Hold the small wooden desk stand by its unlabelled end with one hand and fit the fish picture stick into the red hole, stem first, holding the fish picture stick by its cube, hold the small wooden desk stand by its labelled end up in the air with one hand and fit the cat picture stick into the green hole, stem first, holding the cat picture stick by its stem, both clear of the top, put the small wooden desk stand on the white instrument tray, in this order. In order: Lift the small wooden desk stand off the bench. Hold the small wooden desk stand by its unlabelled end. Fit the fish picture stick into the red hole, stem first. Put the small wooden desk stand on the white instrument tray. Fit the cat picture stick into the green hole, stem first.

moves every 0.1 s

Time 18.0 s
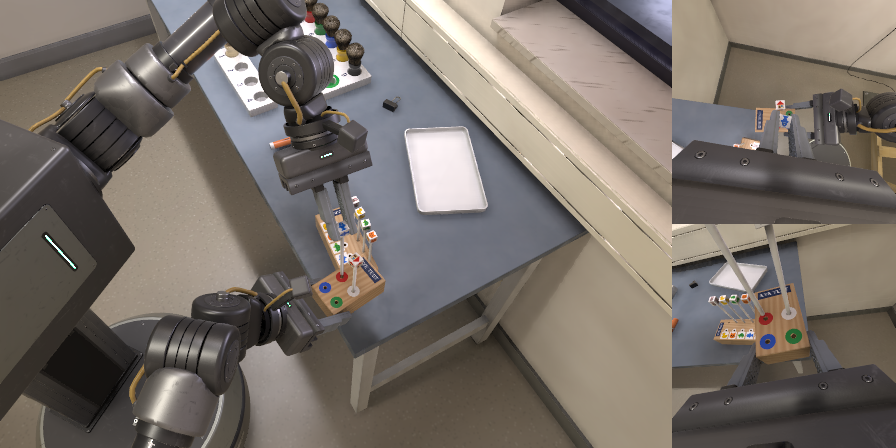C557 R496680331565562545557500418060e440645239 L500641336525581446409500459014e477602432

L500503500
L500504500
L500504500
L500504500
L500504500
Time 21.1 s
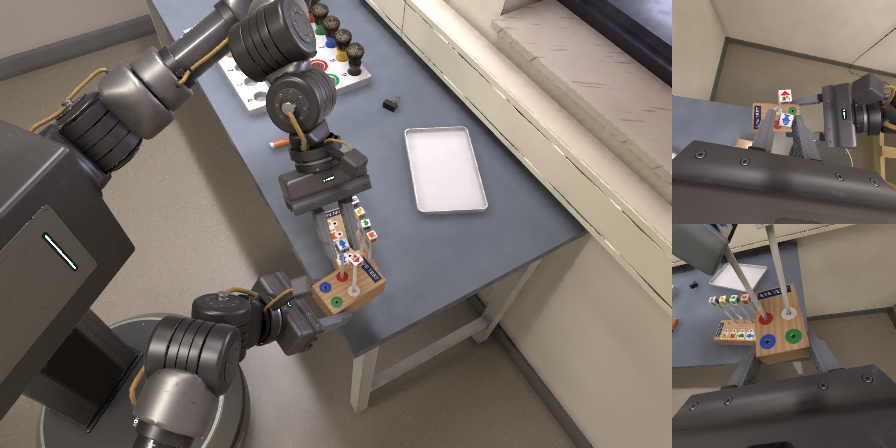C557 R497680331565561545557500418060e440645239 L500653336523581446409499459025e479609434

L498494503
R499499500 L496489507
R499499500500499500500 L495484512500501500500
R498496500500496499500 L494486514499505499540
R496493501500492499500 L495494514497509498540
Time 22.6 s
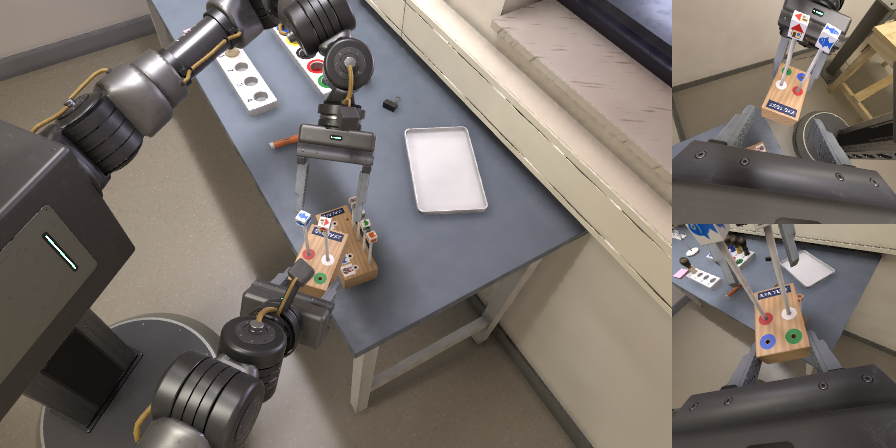C557 R488666333526561575595499468060e437639231 L494656354484566426402500521078e467628455

R496495501500494500500 L498503504498506500500
hold
hold
R500499499
hold
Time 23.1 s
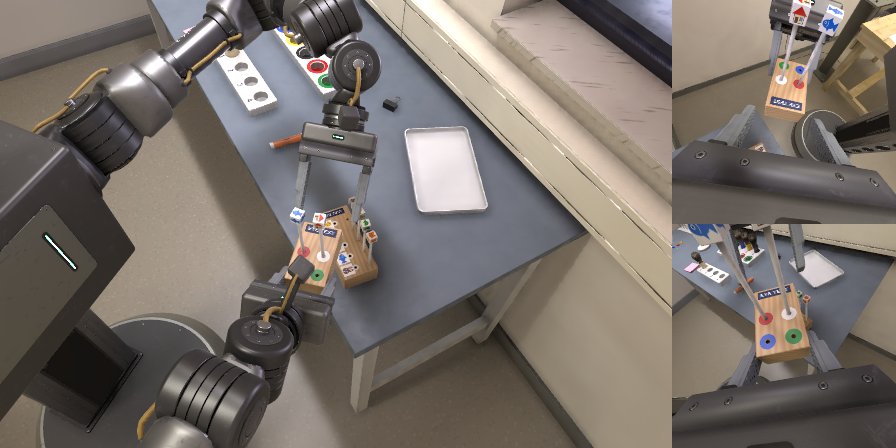C557 R487665333522561576596499473060e437638231 L494657355480564426403500526078e467629456

hold
hold
L498502497
L497505494500501500500
L497507490
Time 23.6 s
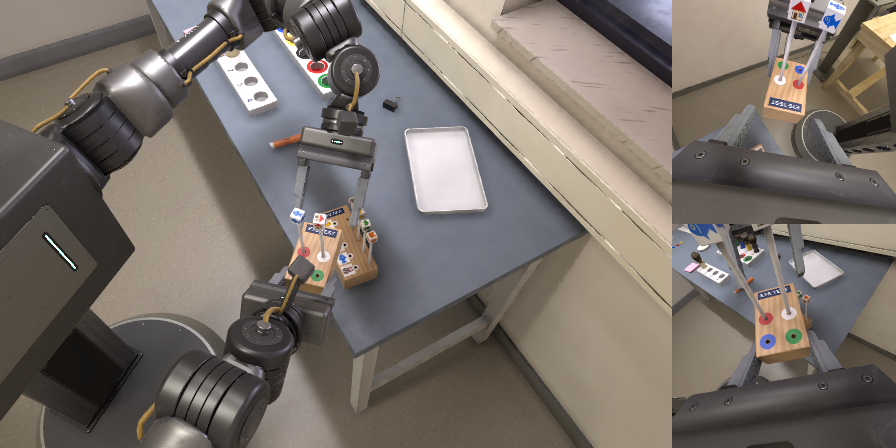C557 R487665333522561576596499473060e437638231 L493659354480564426404500527078e468629455

L496509487
L496510486501500499500
L496510488
L497508490
L497508491
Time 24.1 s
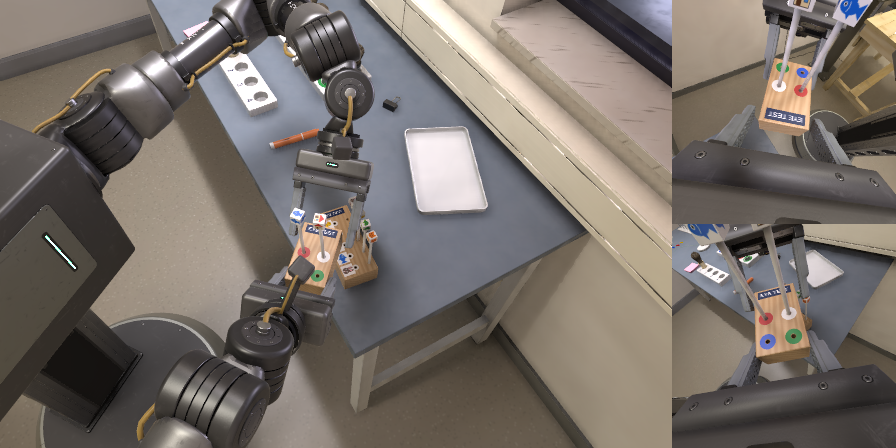C557 R487665333522561576596499473060e437638231 L491664347480565427404501527078e471629452

L498505493
L499503496
hold
hold
L499500500500500500460
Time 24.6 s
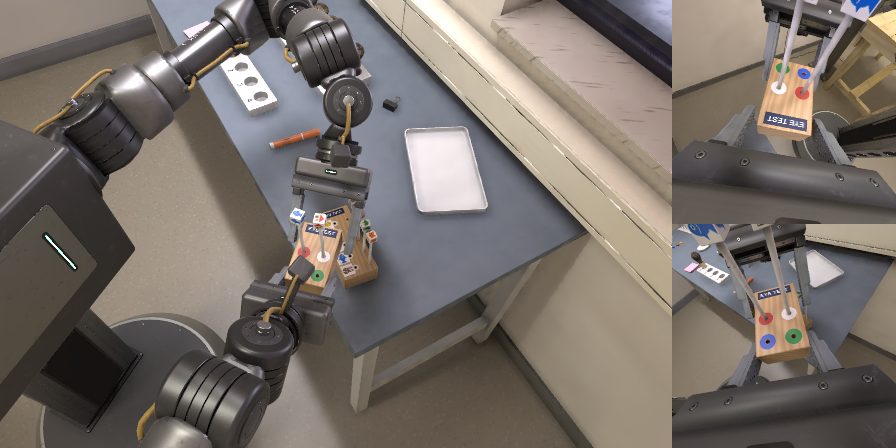C557 R487665333522561576596499473060e437638231 L491665346480565427404501527078e472630452

L499500499500500500460
L500500499500500500460
R500499500 L499500500500500500460
L499500500500500500490
L499499500500500500490
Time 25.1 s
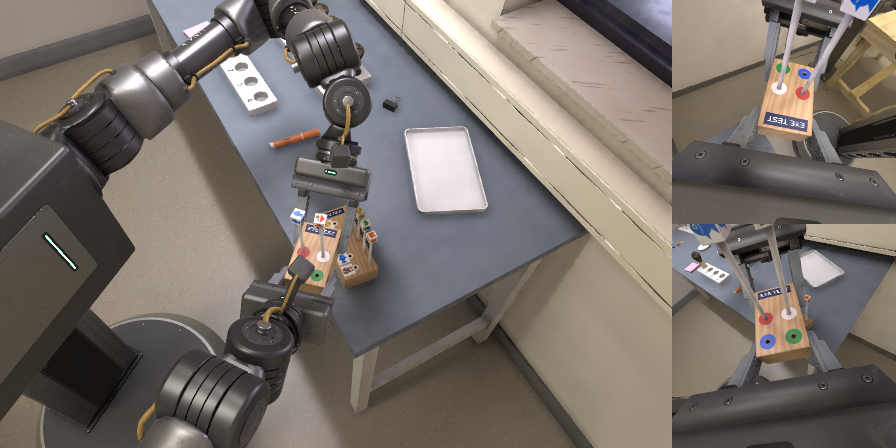C557 R487665333522561576596499473060e437638231 L491665346480565427404501527060e472630452

L500499500500500500490
hold
hold
L499500500
hold
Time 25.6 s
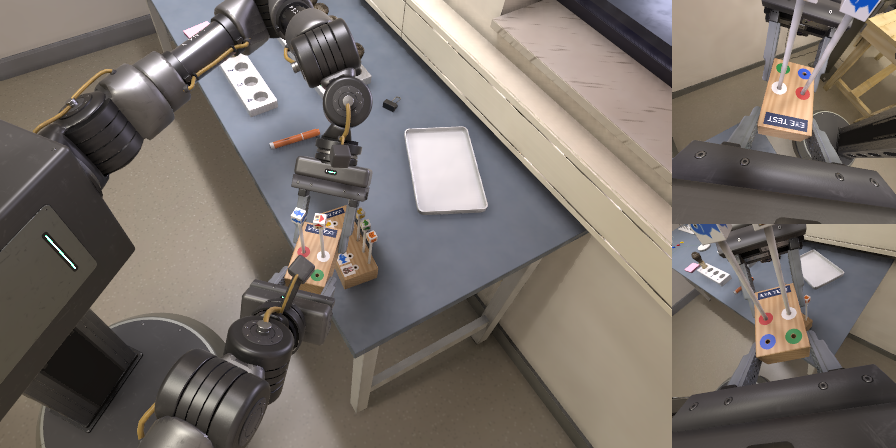C557 R487665333522561576596499473060e437638231 L491665346480565427404501527060e472630452

hold
R500500500500500500517
hold
hold
hold
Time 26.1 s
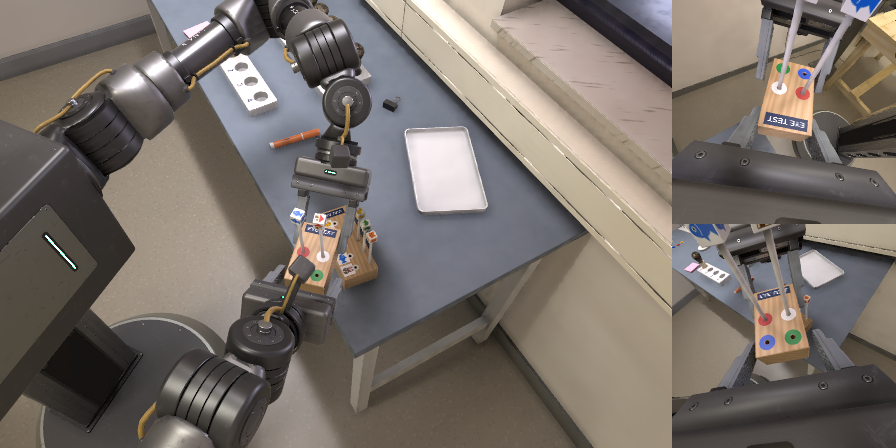C557 R487665333522561576596499473077e437638231 L491665346480565427404501527060e472630452

R499499499
R499497496
R498494492
R496490487 L500499503
R496489485501501500460 L501500509500498500500
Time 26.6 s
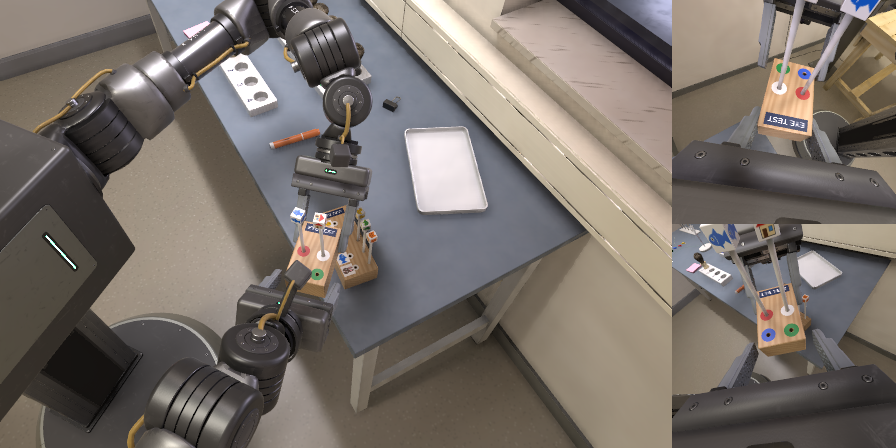C557 R487662329522561576596499473077e436637229 L491665347481565427404501526060e471630452

R500497492504502499460 L503500523499494500500
R506508503508504498460 L506500537499491500500
R514522516511506497460 L507501548500489500500
R519531526514507495460 L508501552500488500500
R521536530515508494470 L508501554500488500500
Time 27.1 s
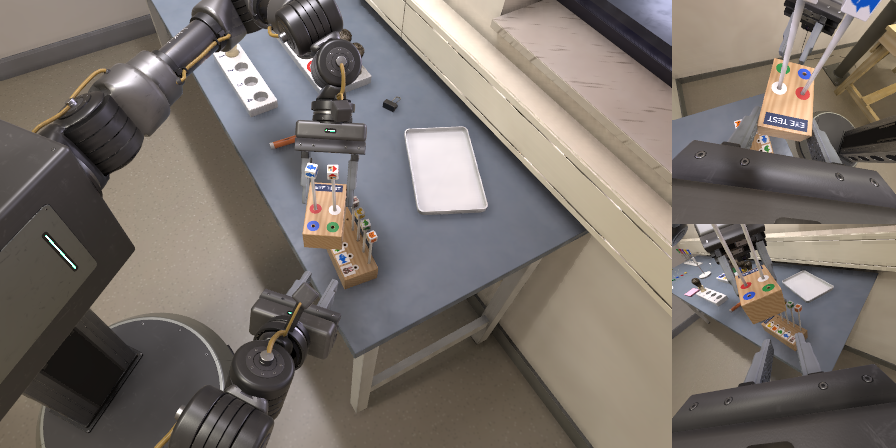C557 R492669334531547583594500465031e435652227 L494666366493565424401501510060e457637465

R521536529515509494500 L508502553500488501500
R521536529515509493500 L508501552500488500500
R521536528515509493500 L507501548500489500500e474517512
R521536528515509493500 L505501537500491500500e482515508
R519533525513508493500 L504500524501494500500
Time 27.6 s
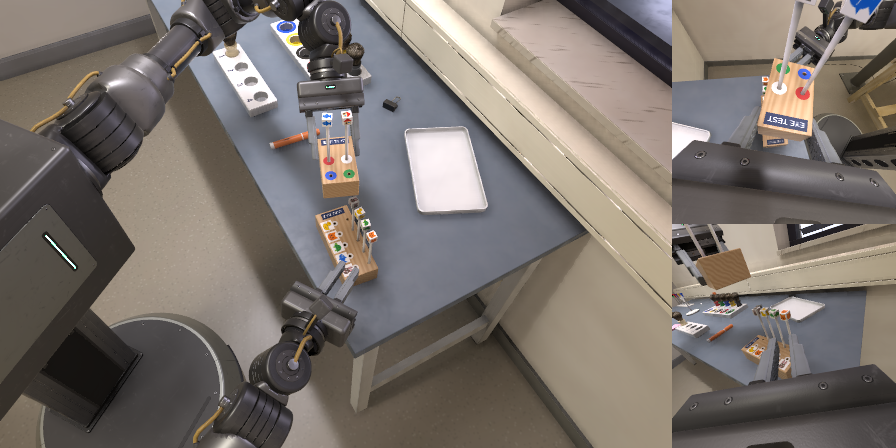C557 R504690351549517585587501450015e431684241 L498667393509565424401501489060e441646473

R514525519510506494500 L502500512501497500500
R509516512507504495500
R505508505
R501502502501501499500
hold
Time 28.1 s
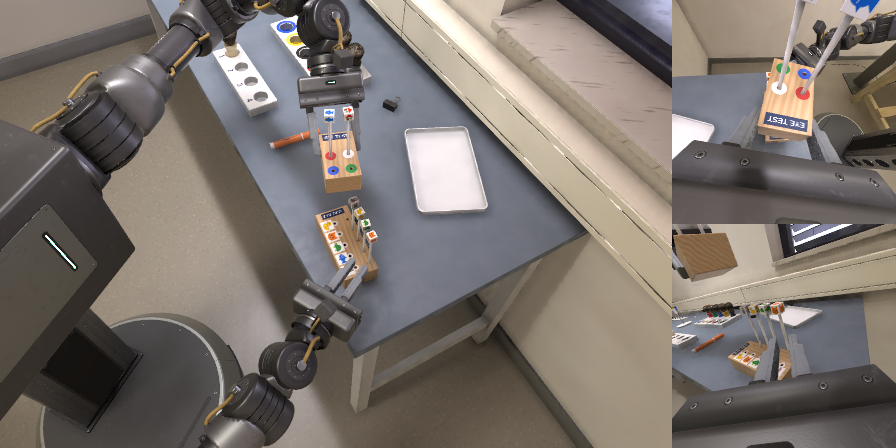C557 R507696355554507584584500446015e428694250 L498667395510565425401501487060e440647473

hold
R500500499
hold
hold
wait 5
R502500503 L500498500
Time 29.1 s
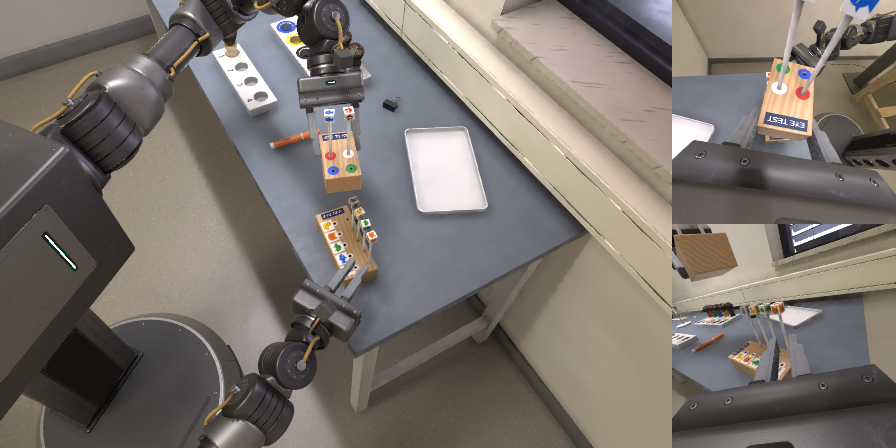C557 R507696355554507584584500446015e427694250 L498667395510565425401501487060e440647473

R504499507
R507499512
R508500514
R508500514
R507500512
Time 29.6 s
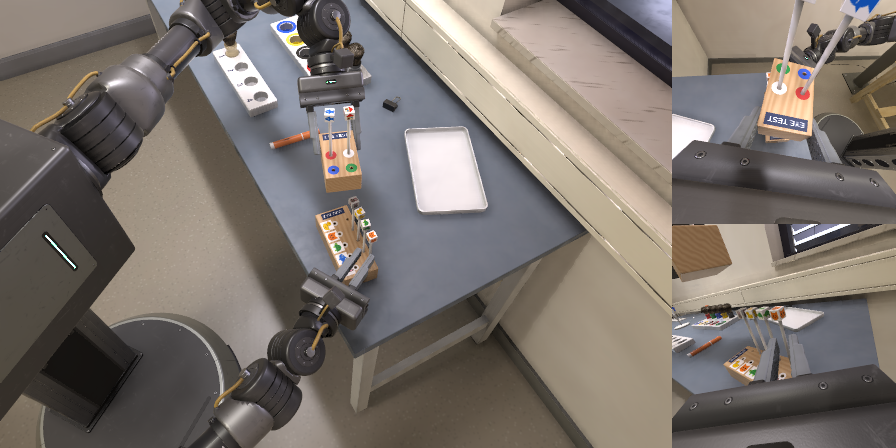C557 R511696360554507584584500446015e430692257 L498667395510565425401501487060e440647473

R506500510
R505500508
R504500506
R503500504
R502500502
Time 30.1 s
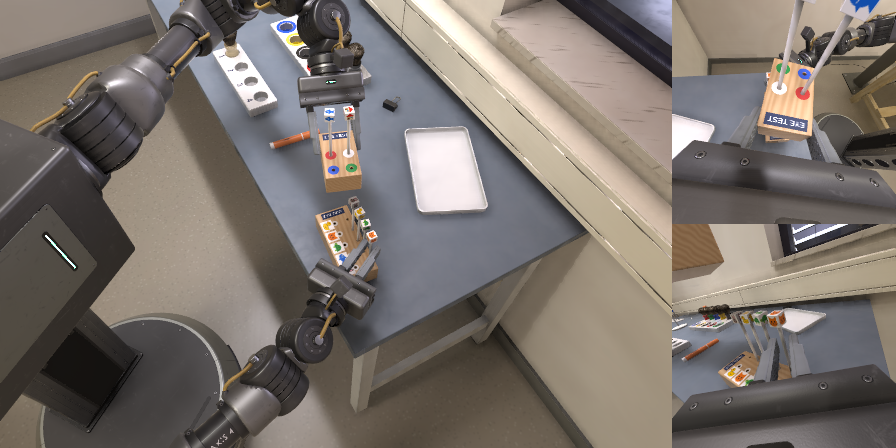C557 R514696365554507584584500446015e431690262 L498667395510565425401501487060e440647473

hold
hold
R499500500500501500485
hold
R500500500
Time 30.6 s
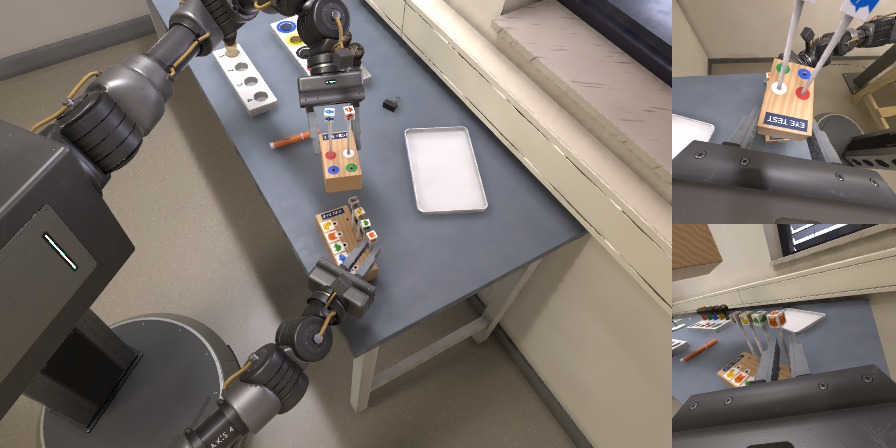C557 R514697366555507583584500445007e431690263 L498667395510565425401501487060e440647473

hold
hold
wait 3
R500496500
R499492500
R499486499
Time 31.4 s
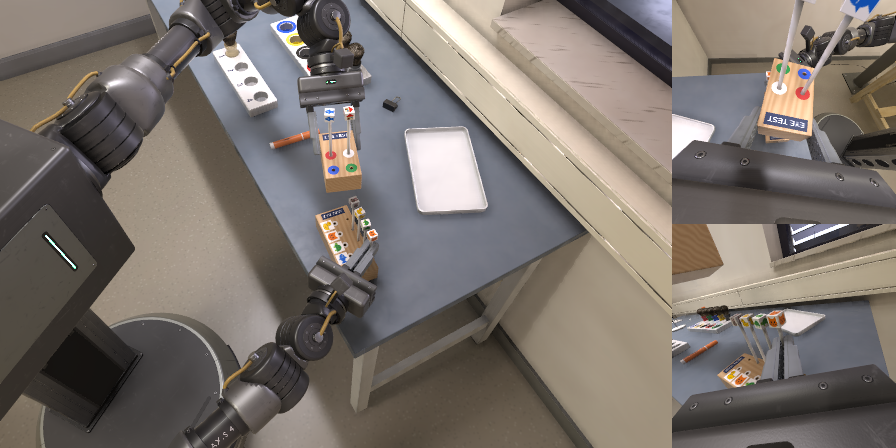C557 R514695366555507583584500445004e432690262 L498667395510565425401501487060e440647473

R500481499
R500477499
R500472499
R500466494500499500500
R500460488
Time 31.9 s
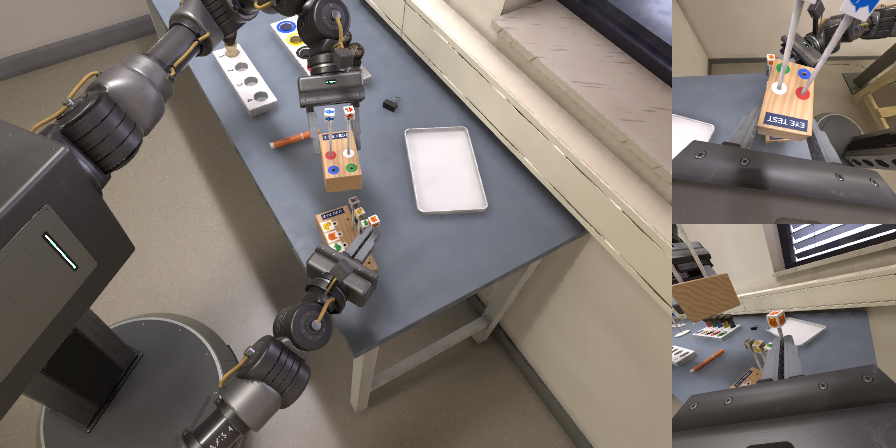C557 R514682365554507584584500446004e435683259 L498667395510565425401501487060e440647473

R501456479501498499500
R501454473501497499500 L499499499
R501454470 L500499496
R501453472500498500500 L501499493
R500452480501497500500e505472485 L503499486500499500500
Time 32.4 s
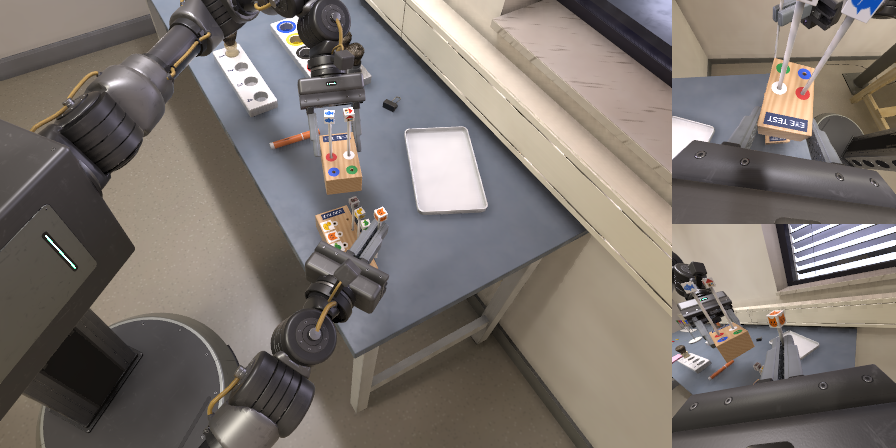C557 R515660353552506585585500448004e438670247 L498667394510565425401501487060e441646473

R500450488501497500500e506470493 L504500478500498500500
R499451498500497500500e507467500 L505499473499498500500
R498453504500498499500 L506499471499498500500
R497468510 L507499471499498500500
R497484513500499500500 L507498471499498500500
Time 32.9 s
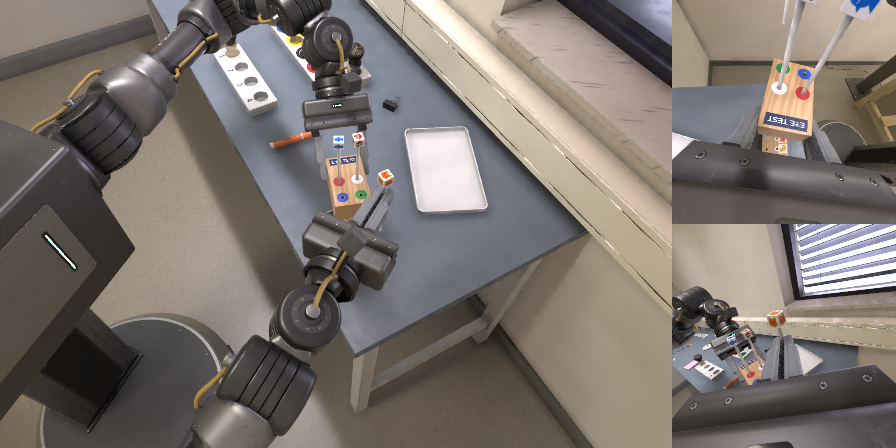C557 R514634351548505588588500452004e442654247 L502667380513565425401500484060e448642470

R498498512 L506499471500498500500
R498505509 L505499473500498499500
R498507505 L504499480499498499500
R499505502 L502499487
L501499494
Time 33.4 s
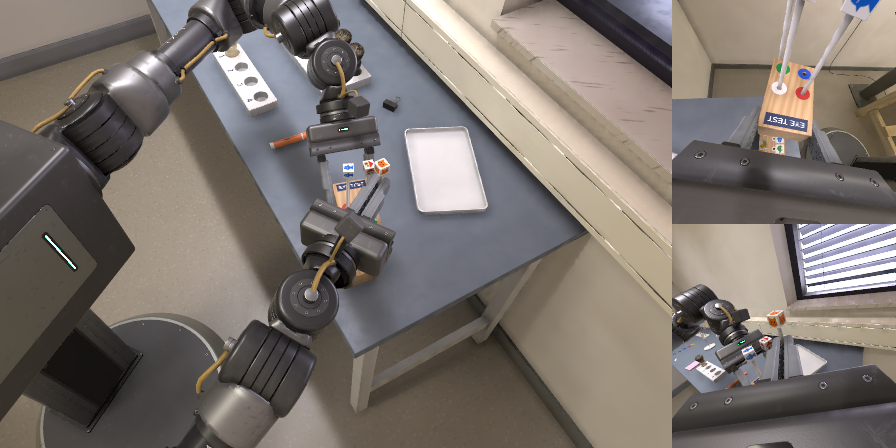C557 R513635355547505588588500453004e442655250 L504667368515565426402501480060e455638466

L500499498500500500500
hold
hold
hold
hold
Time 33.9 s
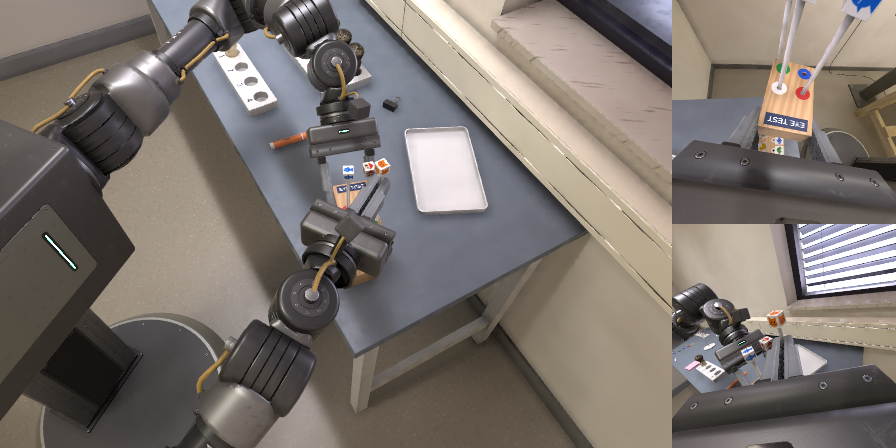C557 R513635355547505588588500453004e442655250 L504667367515565426402500480060e455638466

hold
R499500499
R498501499
R497501499
R496502499
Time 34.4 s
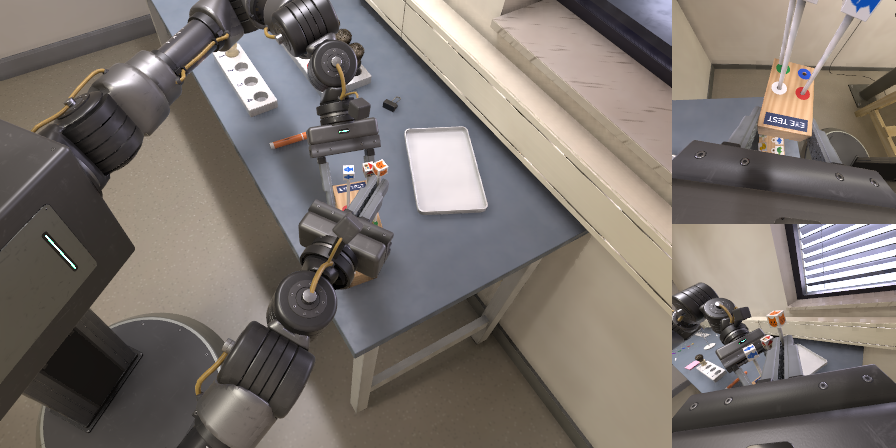C557 R513636355547505588588500453004e442655249 L504667367515565426402500480060e455638466

R496502499
R497503499
R498503500
R499503500
R500504500
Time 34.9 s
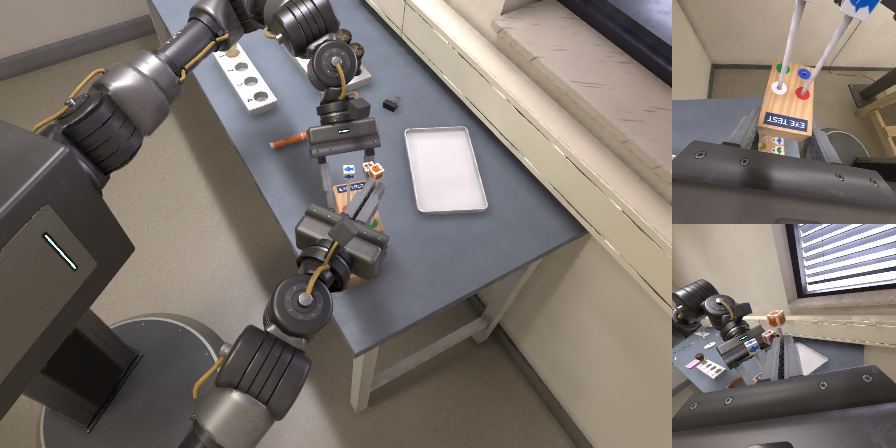C557 R512638354547505588588500453004e442657248 L504667367515565426402500480060e455638466

R500504500
R500505500 L500498500
R499505500
R499505500
R499505499
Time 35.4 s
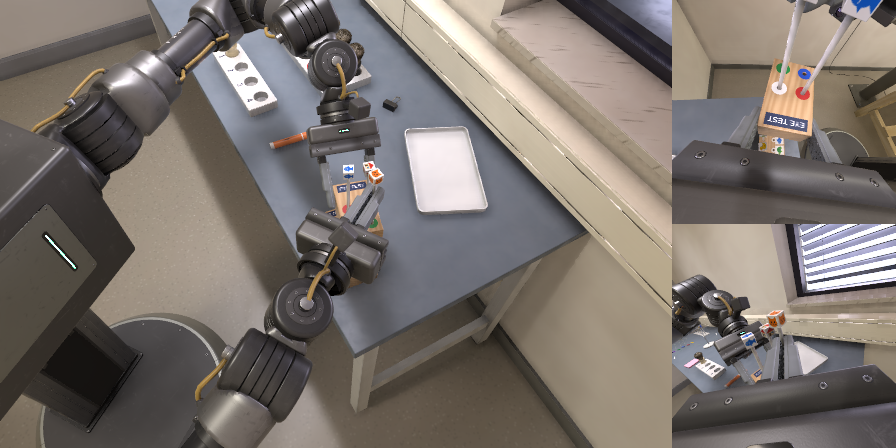C557 R512640355547505588588500453004e441659248 L505667367515565426402500481060e455638466

R500505499
R500506500
R499505500
R499505500
R499505500
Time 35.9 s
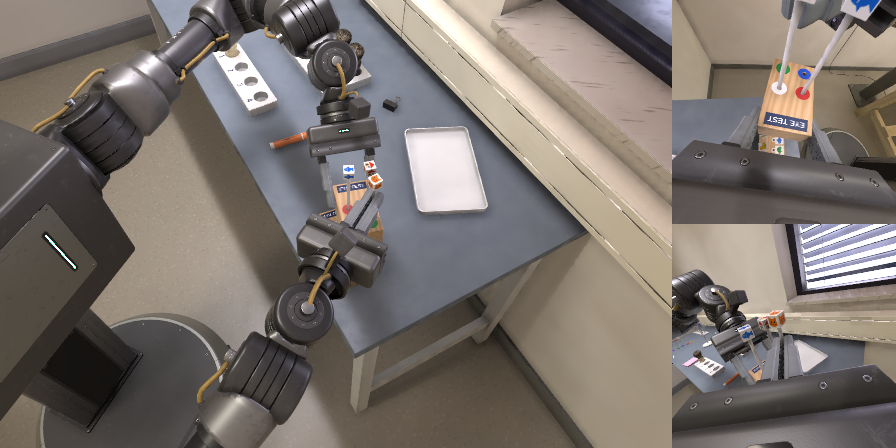C557 R512643355547505588588500453004e441661248 L504667367515565426402500481060e455638466

R500505499
R500505499
R500505500
R499505500
R499504500
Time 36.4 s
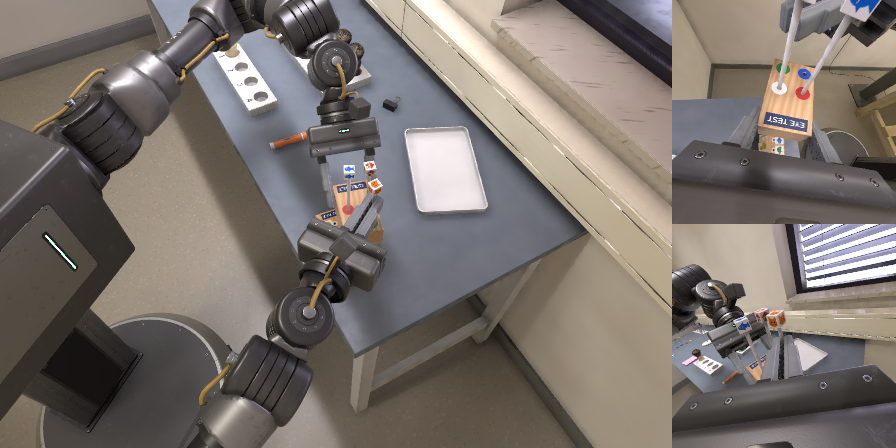C557 R512646355547505588588500453004e440663248 L504667367515566426402500481060e455638466

R499503499
R500503499
hold
R499499500 L499500500500500500500
R499499500 L499499500
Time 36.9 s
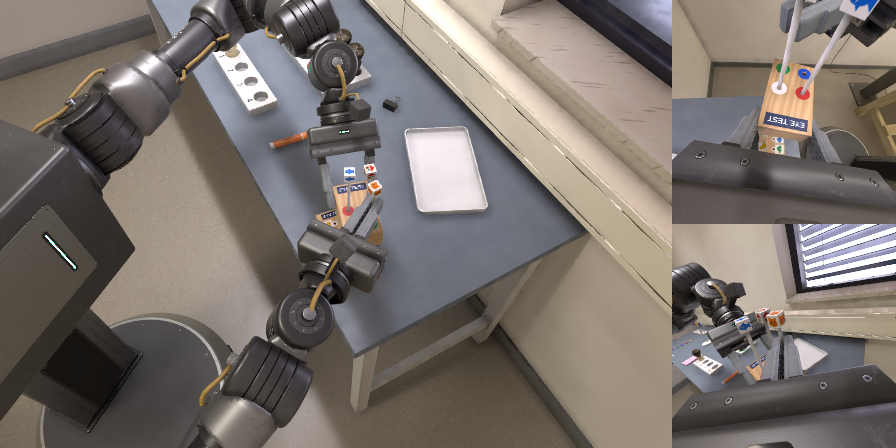C557 R512647355547505588588500453004e440663248 L504667367515566427402500481060e456637465

hold
hold
L500500500
hold
R500500500500500500514
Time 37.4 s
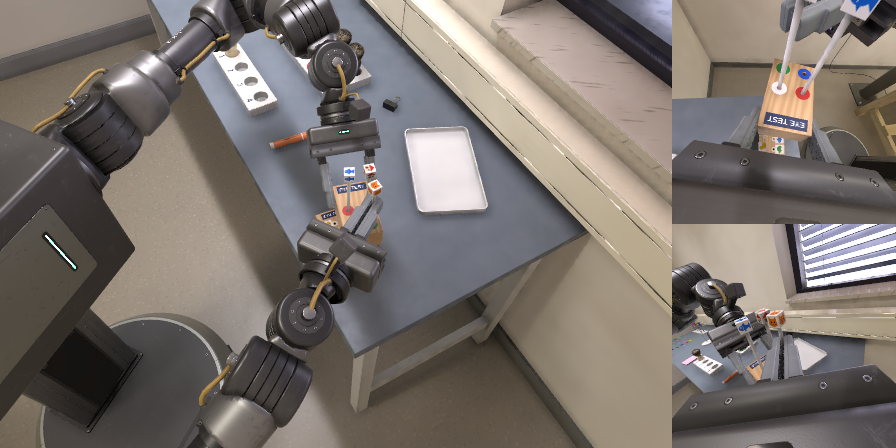C557 R512646355547505588588500453004e440663248 L504667367515566427402500481060e456637465

hold
hold
hold
hold
hold
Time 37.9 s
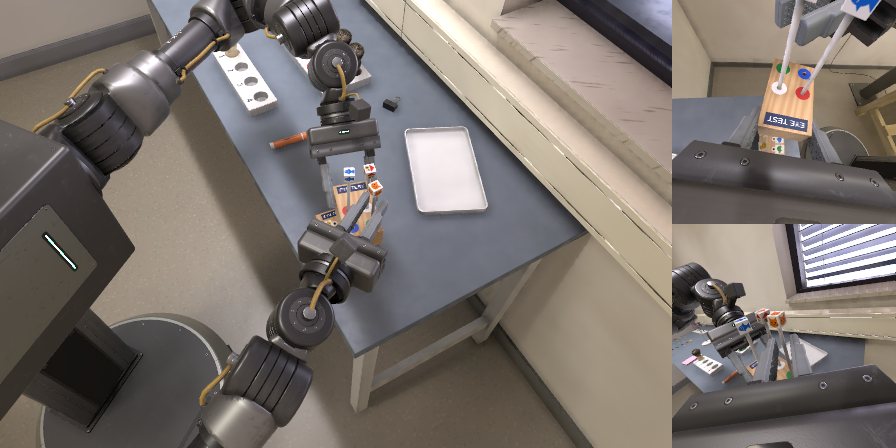C557 R512646355547505588588500453018e440663248 L504667367515566427402500480060e456637465

R499499499
R497499496
R495499492 L500499500
R492499485 L502498502500499500500
R489499478 L505497506500497500500
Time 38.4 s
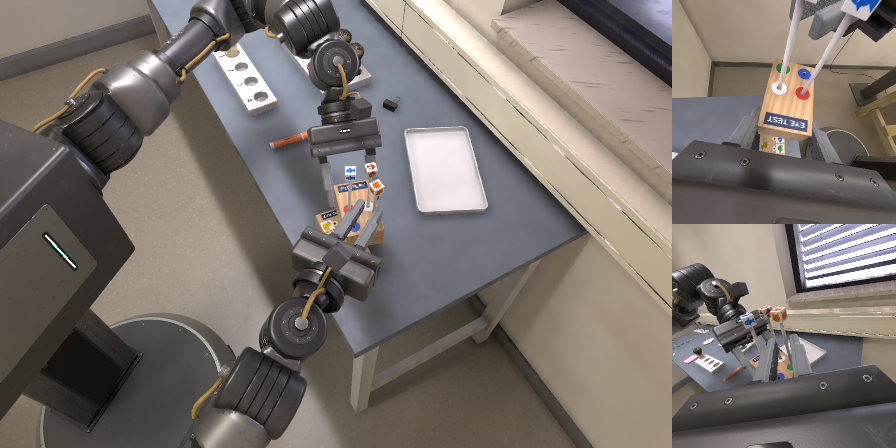C557 R509646350547505588588500453018e439664244 L505667368515566427402500480060e456637465

R485498471 L512496514499492500500
R482498465 L519496523499487500500
R480499463 L523499529500483500500
R481499463 L525505531500481499500
R485499471 L525514530500481499500
